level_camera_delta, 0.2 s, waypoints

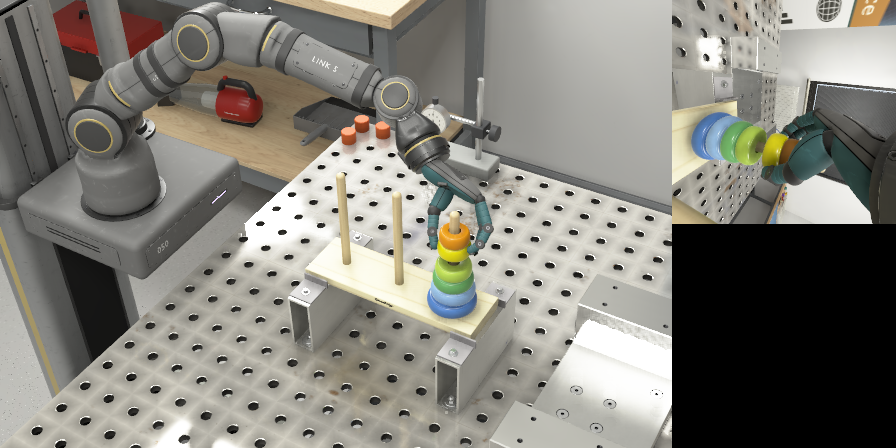R 108 882 1028, -20 71 -68, 96 0 -28, 40, tips 13 12 105, 18 66 105, 3 64 105. Base. Camera 1114, -4 63 78, 100 6 0

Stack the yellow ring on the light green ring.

R499514500500500500485t501515498i499491499m500495499 B500500500
